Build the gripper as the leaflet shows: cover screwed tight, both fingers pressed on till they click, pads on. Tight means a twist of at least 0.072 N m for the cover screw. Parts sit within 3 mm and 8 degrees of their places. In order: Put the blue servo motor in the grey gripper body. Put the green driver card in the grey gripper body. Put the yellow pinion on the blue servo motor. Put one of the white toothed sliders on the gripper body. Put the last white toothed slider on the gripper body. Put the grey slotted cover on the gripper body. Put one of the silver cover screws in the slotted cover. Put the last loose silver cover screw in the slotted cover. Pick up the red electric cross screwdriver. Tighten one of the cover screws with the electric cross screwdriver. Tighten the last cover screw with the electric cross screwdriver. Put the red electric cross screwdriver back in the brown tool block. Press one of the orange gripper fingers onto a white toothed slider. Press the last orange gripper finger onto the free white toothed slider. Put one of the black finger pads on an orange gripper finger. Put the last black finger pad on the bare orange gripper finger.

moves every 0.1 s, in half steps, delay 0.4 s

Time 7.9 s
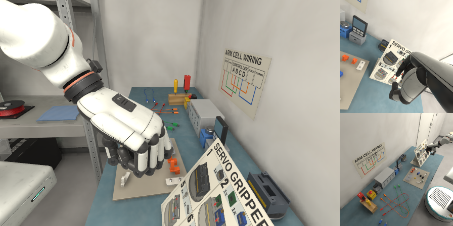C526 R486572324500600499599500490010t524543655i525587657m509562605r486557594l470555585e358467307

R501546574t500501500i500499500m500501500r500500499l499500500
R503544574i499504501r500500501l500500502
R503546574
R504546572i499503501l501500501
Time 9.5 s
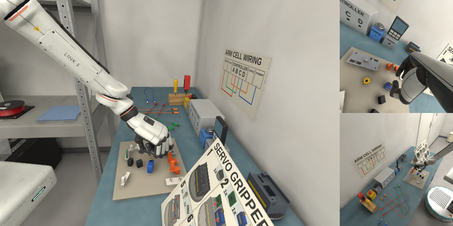C526 R488612381499600500599501489005t524547654i525586656m509562605r486557593l470555585e401473332

hold
hold
R499496497
hold
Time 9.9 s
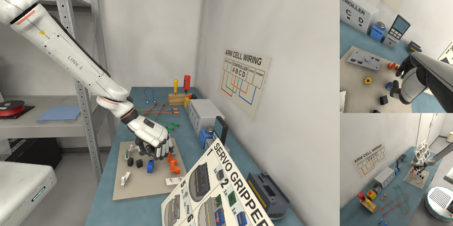C526 R488614381500600500599500489005t524547654i525586656m509562605r486557593l470555585e403473333

hold
R497500497
R487510495
R477520493
R481528495
R493528497
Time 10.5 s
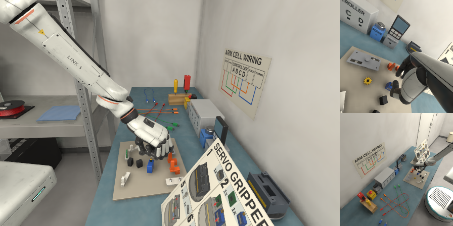C526 R488614381500600500599500489005t524547654i525586656m509562605r486557593l470555585e402473333

R498516499
hold
R499498497502500501500
hold
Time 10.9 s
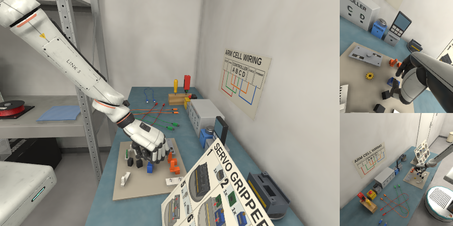C526 R485619380500600500599500489005t524547654i525586656m509562605r486557593l470555585e403474334

hold
Rt500504500i500497500
Rt500506500i501495500
hold
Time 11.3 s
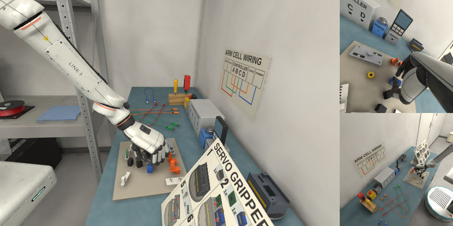C526 R485620381499600500599501489005t524547654i525586656m509562605r486557593l470555585e404474335

Ri501495500
Rt500502500i500495500
Rt500500499i500498499l500500499
Rt500502498i500498498m500500497r500501497l500501497
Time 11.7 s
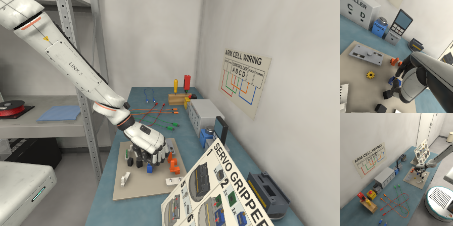C526 R485620380499600500599501489000t524552654i526583657m509562605r486557593l470555585e404474335

Rt501502498m500500495r500500496l501500496
Rt501504499i501496499r500500496l501501496
Rt501504499m500500495r500500496l501501496
Rt501505499i501496499m500500496r500500496
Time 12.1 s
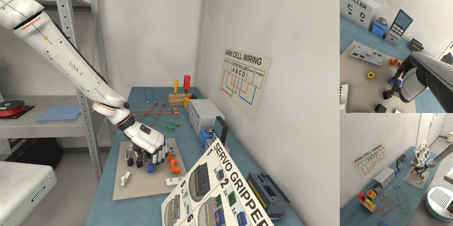C526 R485620381499600501599501489000t524552654i526580657m509562605r486557593l470555584e404474335

R499494497t500506498i500495498m500500496r500501496l500501497
R501478498i500494497m500500496r500501496l500501497
R503458497t501507497i501493497m500500496r500501496l500501497
R515438495500498500500m500500496r499501497l500501497
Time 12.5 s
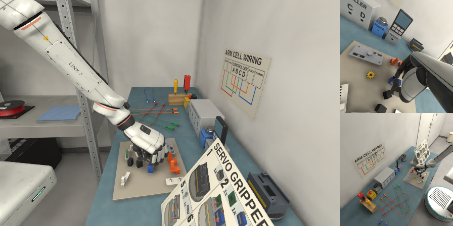C526 R485620380499600500599501489000t525554654i527579656m509562599r486557588l470557579e404474335

R528430494m500501496r499501497l500501497
R549430491499496502500
R567434488499494502500m500501498r500502498
R583446485499494502500
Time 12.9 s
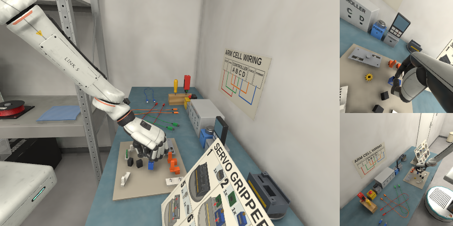C526 R486614380500600501599500489000t524554654i526578656m509562593r486558583l470558575e402473333

R588460483500494500500
R591468482501494498500r499502499l500500499
R592474480499494497500
R595478477499496497500
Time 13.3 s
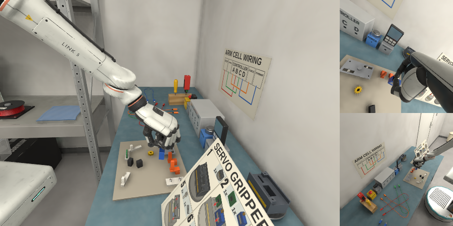C526 R498599379499600500600501493000t525554654i526578656m509564590r486559580l469559573e399471327

R596484475501496498500
R593486470501494498500
R595490466501494498500
R592494463501494496500
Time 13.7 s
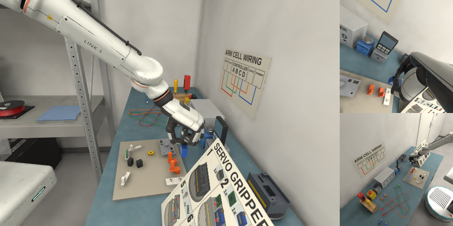C526 R522593374498600500600502497000t525554654i526578656m509564590r485561579l468559572e411475328

R589500460500494496500
R589504453500496496500
R585508452501496498500
R584510449501494498500
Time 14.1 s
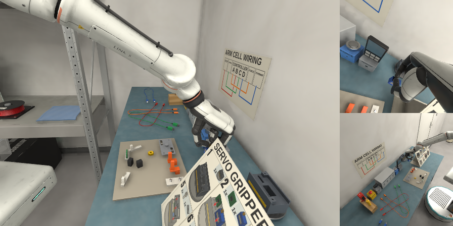C526 R540591369497600500600503501000t525554654i526578656m509564590r485561579l468559572e421480328

R584514449501494496500
R580518450501496496500
R572522453500496496500
R560524461
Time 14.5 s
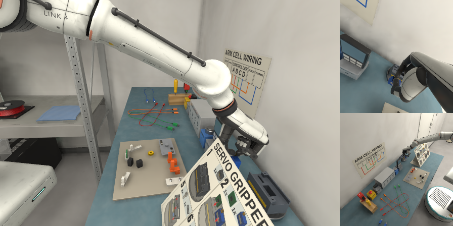C526 R560593359497600500600503506000t525554654i526578656m509564590r485561579l468559572e434489326

R549526468
R528526479501500498500
R513524490
R503514497
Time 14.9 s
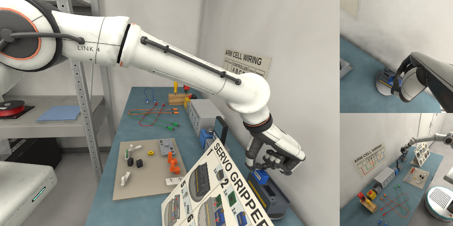C526 R577597349498600500600502510000t525554654i526578656m509564590r485561579l468559572e446503323

hold
hold
hold
hold
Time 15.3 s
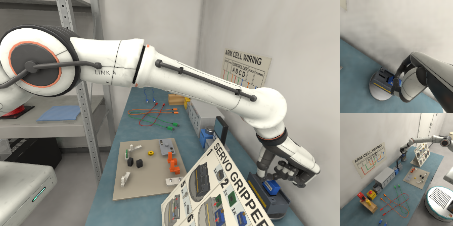C526 R583603345498600500599502510000t525554654i526578656m509564590r485561579l468559572e453512321

R496498499
R496498499
R496498499
hold
hold
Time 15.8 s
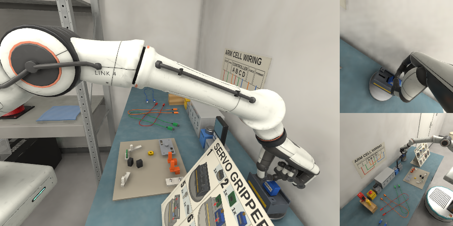C526 R583603345499600500600501510000t525554654i526578656m509564590r485561579l468559572e453512321

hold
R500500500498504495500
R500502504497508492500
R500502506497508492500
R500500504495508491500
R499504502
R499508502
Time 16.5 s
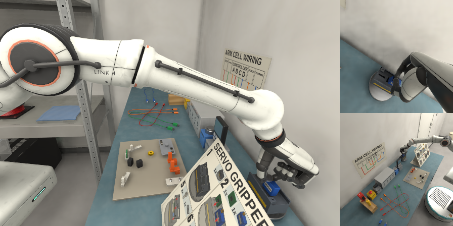C526 R584603345500600499600500508000t525554654i526578656m509564590r485561579l468559572e452511321

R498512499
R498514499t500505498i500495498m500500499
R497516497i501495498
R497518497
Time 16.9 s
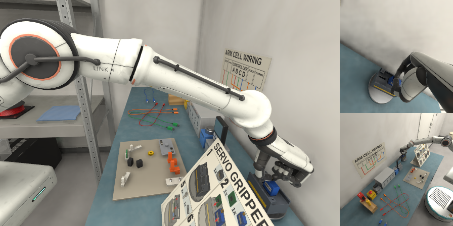C526 R584605347505600497600495503000t525556653i527577656m509564590r485561579l468559572e451510324

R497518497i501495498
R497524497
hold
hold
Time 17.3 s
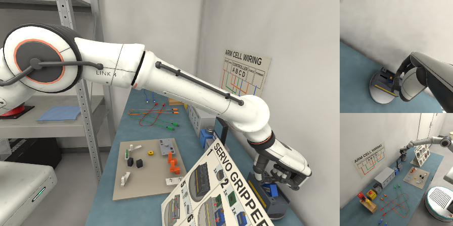C526 R584608347505600497600495503000t525558653i527575655m509564589r485561579l468559572e452511324

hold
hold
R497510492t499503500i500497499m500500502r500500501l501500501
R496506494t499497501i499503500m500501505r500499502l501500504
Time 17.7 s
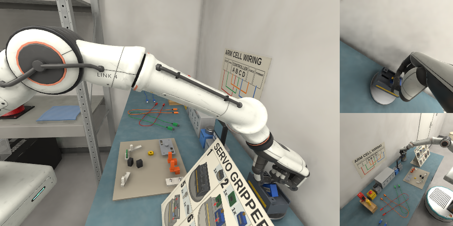C526 R585609348505600496600495504000t526559652i527574655m509564589r485561579l468559572e452512324

R496500494t499491503i499510502m500498513r500498507l501497509
R497496497t499488503i498512502m500499508r500497508l501497510
R497490497t498489503i498511502m500499505
R496490499t498492502i498508502m500500503r500500503l501499504
R496492499t499494501i500501500r500500503
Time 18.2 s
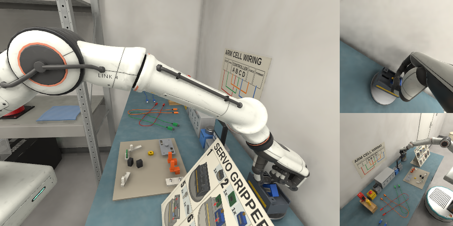C526 R585609348505600496600495504000t526558652i527575655m509564591r485561581l469559573e452512324

Rt500498500m499500503l501500502
R498496499t500501500m499500503r500500503
Rt500503500m500500503r500500502
Ri500499500m500500503r500499502
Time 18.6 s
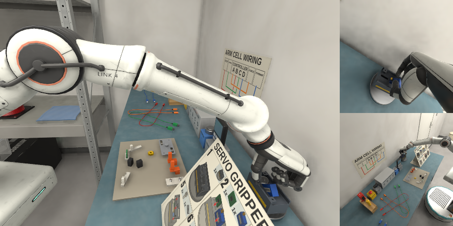C526 R585608348505600496600495503008t524546655i525589657m509562601r485558589l469556583e452512324

hold
R499498497498500499500t500497500i499503500r500499501
R498496495489498500500t500496500
R498494493478498500500
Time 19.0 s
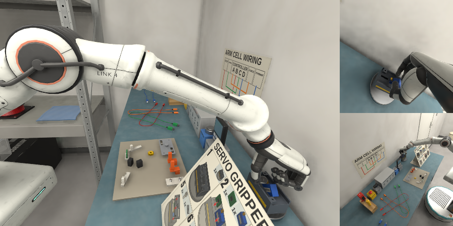C526 R585608348505600496600495503008t524545655i525588657m509561604r486558592l470556585e452512324

R499494491470498501500i500501500
R499496491468496500500
R499496491468496500500
R497498490466498499500
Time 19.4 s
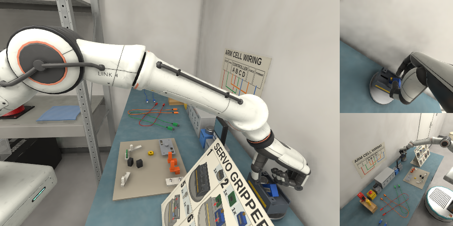C526 R585608347505600493600496504010t524544655i525590657m509562605r486557593l470556585e452512325

R498502495468498498500
R497506497475496499500
R497506497483498500500
hold
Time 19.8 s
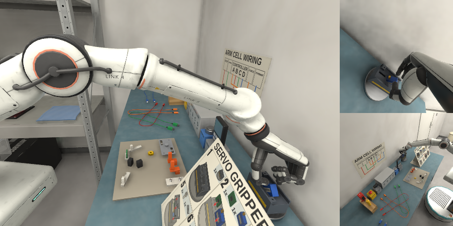C526 R585607344504596471600498508012t524542655i525590657m509562605r486557593l470556585e453516330

hold
R499496497
hold
hold
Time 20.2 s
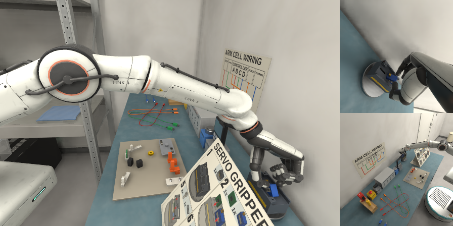C526 R585608343505589454600499510012t524542655i525590657m509562605r486557593l470556585e454520334

R497500497
R499504497
R499504497500498500500
R498504499
hold
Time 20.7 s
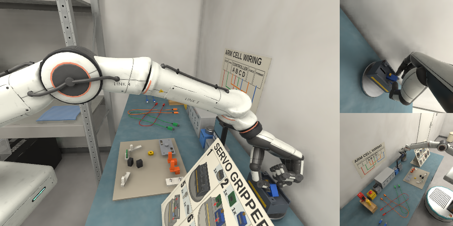C526 R585608343505588454600499510012t524542655i525590657m509562605r486557593l470556585e454520334

hold
hold
hold
hold
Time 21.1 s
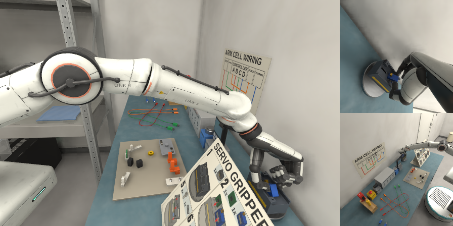C526 R585609343505588453599499511012t524542655i525590657m509562605r486557593l470556585e454521334

R497496497
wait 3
Rt500506500i500495500
hold
Ri500495500
Rt500498500i501494500
Ri500499499
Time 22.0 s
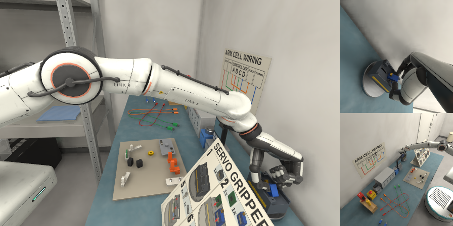C526 R585609343506588454599499511012t524542655i525590657m509562605r486557593l470556585e454521334

Rt501502498i501497498m500500499r500500499l500500499
Rt501507497i501495497m500500496r500500496l501500496
Rt501509496i501492496m500499495
Rm500500495r500500496l501501496
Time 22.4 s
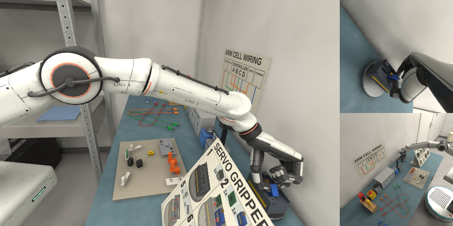C526 R585609343506588454599499511006t524547655i525586657m509562605r486557593l470556585e454521334

Rt500508497i501492497m500500495r500500496l501501496
Rt501508497m500500496r500501496
Rm500500496r500501496l500501497
Rm500500496r500501496l500501497
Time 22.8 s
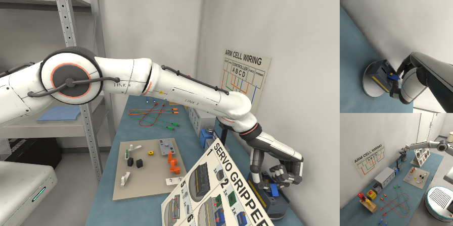C526 R585609343506588454599499511004t525547654i526584656m509561602r486557590l470556582e454521334

hold
R497494497506500500500m500500496r500501496l500501497
R498492495513500501500
R496494494519500501500m500501497r500502497l500501497
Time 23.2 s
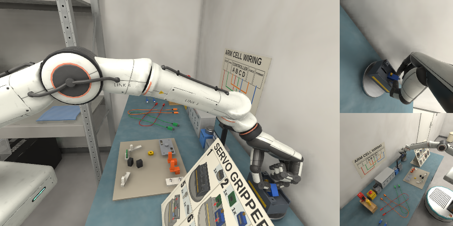C526 R585609343506588453599499511004t525547654i525583656m509561596r486558585l470557577e454521334

R496498494525500503500
R498498495526500504500m500502498r499502499
R498498495529500503500
R497498497531500504500
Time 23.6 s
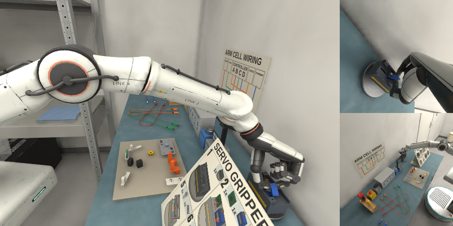C526 R585609343505590457599499510004t525547654i525583656m509562592r486558581l469559574e454519333

R498496493531500504500
R498496495529500503500
R497494492529500503500
R497494492529500503500
